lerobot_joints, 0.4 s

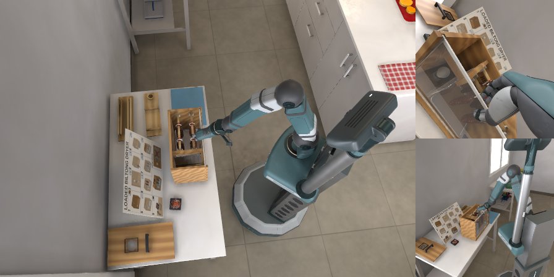R joints -24 20 135 -16 -26, 486 185 1021, 22 -19 -96, 72 70 3, 23, tips 15 28 124, 21 66 125, 4 66 125. Torso joints 736. Base. Camera 137 694 2426, 21 -34 -92, -84 -55 1
{"j1.pos": -23.6, "j2.pos": 19.9, "j3.pos": 134.7, "j4.pos": -16.2, "j5.pos": -26.2, "grip.pos": 24, "thumb_x.pos": 15.1, "thumb_y.pos": 27.8, "thumb_z.pos": 124.2, "index_x.pos": 20.9, "index_y.pos": 65.8, "index_z.pos": 124.8, "middle_x.pos": 3.9, "middle_y.pos": 65.9, "middle_z.pos": 125.0, "t1.pos": 736.1, "forward.pos": 0.0, "left.pos": 0.0, "turn_left.pos": 0.0}

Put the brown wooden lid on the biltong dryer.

{"j1.pos": -21.4, "j2.pos": 13.0, "j3.pos": 130.2, "j4.pos": -2.4, "j5.pos": -23.7, "grip.pos": 25, "thumb_x.pos": 15.0, "thumb_y.pos": 26.8, "thumb_z.pos": 124.2, "index_x.pos": 20.9, "index_y.pos": 65.7, "index_z.pos": 124.8, "middle_x.pos": 3.9, "middle_y.pos": 66.0, "middle_z.pos": 125.0, "t1.pos": 736.1, "forward.pos": 0.0, "left.pos": 0.0, "turn_left.pos": 0.0}
